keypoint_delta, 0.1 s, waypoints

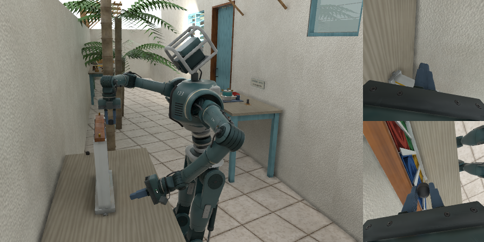R -366 421 1476, 0 100 1, 98 -1 19, 26. L -199 633 1093, -94 34 -1, -34 -94 0, 0. Base. Camera 865, 0 27 96, 100 0 0

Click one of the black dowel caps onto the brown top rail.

R487488415525499502474500493 L500500500 B500501500
